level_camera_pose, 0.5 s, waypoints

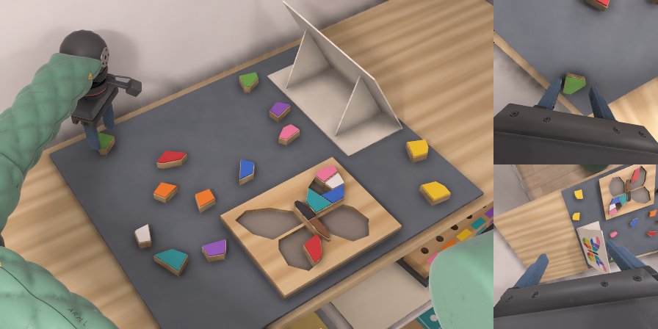R 352 662 1016, 0 100 0, -89 0 -47, 110. L -299 1039 1009, 0 100 0, -32 0 -95, 53. Camera 1092, 0 75 66, 100 0 0
R588665504500600500411500453110 L425760502500600500468500405053

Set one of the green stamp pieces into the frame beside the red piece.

L425765502
